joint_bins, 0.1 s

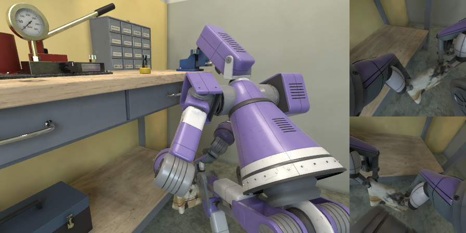R joints 111 2 -128 121 -164 77 -44, 295 120 356, -27 25 -93, 95 24 -21, 3, tips 18 28 125, 17 47 124, 6 45 63, -11 43 56. L joints -13 29 13 137 32 -48 24, 276 232 356, -16 -32 -93, -97 -11 21, 2, tips 12 -29 124, 18 -46 124, 7 -45 63, -10 -43 56. Torso joints 47. Camera -492 464 939, 93 -25 -27, -26 -97 1

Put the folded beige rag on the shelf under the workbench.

130 126 126 129 129 128 132 0 128 128 128 128 128 128 128 128 128 128 128 128 127 128 128 129 128 128 129 0 128 128 128 128 128 128 128 128 128 128 128 128 121
